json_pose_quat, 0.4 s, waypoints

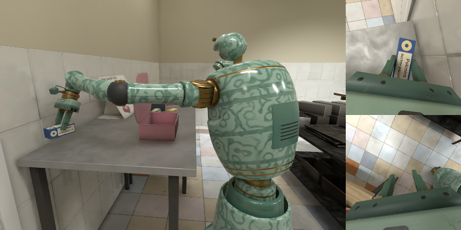R 576 -346 941, 1 -31 -95, -100 -6 1, 46. L 433 750 884, -21 39 -89, 88 47 0, 41. Base. Camera -481 734 1131, 83 -49 -25, -51 -86 0
{"right": {"position": [0.576, -0.346, 0.941], "rotation": [0.109, 0.718, -0.678, 0.111], "gripper": 0.046}, "left": {"position": [0.433, 0.750, 0.884], "rotation": [0.199, -0.501, -0.834, -0.117], "gripper": 0.041}, "base": [0.000, 0.000, 0.000]}

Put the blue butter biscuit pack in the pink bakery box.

{"left": {"position": [0.415, 0.737, 0.915], "rotation": [0.181, -0.617, -0.753, -0.144], "gripper": 0.035}, "base": [0.000, 0.000, 0.001]}
